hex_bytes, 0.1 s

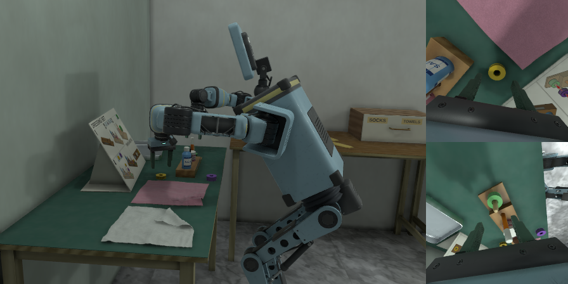R -86 407 1913, -10 95 -29, 95 0 -33, 60. L -210 474 1616, -5 99 12, -90 1 -44, 64. Base. Camera 1316, 1 22 98, 100 -3 0

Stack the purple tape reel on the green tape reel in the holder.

78282072580080080074A8008008008008008006C2800800800
